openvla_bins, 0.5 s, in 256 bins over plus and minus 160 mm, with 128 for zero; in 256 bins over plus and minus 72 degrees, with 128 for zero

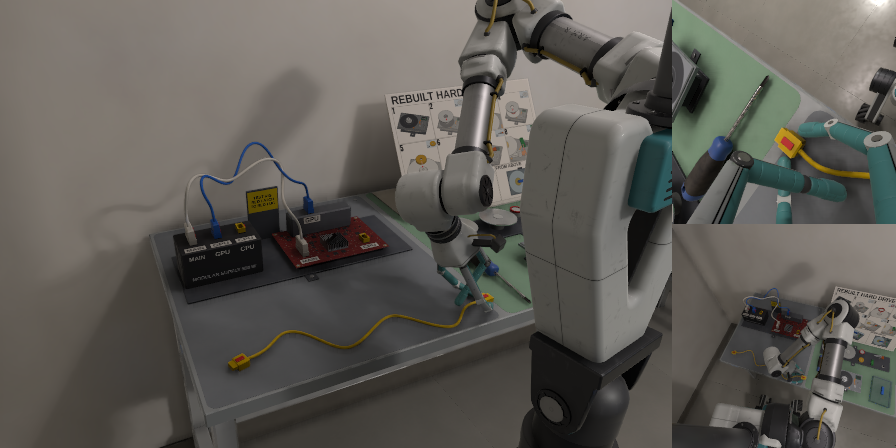R 284 132 1011, 50 60 62, -73 68 -7, 55, tips 0 53 155, 21 12 199, -21 13 200. Base. Camera 607, 1 -89 -47

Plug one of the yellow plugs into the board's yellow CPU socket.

128 128 128 128 128 128 44 128 128 128 117 123 128 139 121 128 128 128 128
